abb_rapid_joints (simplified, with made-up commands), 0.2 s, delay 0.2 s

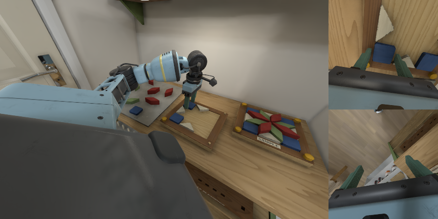R joints 158 35 -86 108 -56 102 -102, 412 -132 1062, 0 0 -100, 0 100 0, 110. L joints 104 75 -58 100 -93 103 -36, 482 474 861, 1 0 -100, -86 -50 0, 60. Torso joints 290. Base. Head 68 39. Camera 181 80 1202, 29 72 -63, 93 -37 0
T_ROB_R: MoveAbsJ [158.0,34.6,-86.1,107.6,-56.0,102.4,-102.2], v10, fine, tool0;
T_ROB_R: g_MoveTo 110.0;
T_ROB_L: MoveAbsJ [104.1,74.8,-57.9,100.2,-93.0,102.6,-36.1], v10, fine, tool0;
T_ROB_L: g_MoveTo 60.2;
Set_torso [289.9];
Set_base [0.0,0.0,0.0];
Set_head [68.2,38.8];

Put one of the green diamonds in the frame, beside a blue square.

T_ROB_L: MoveAbsJ [103.8,83.1,-55.7,100.1,-90.3,103.5,-51.0], v300, fine, tool0;
T_ROB_L: g_MoveTo 49.2;
Set_base [0.1,0.0,0.0];
Set_head [68.1,38.8];
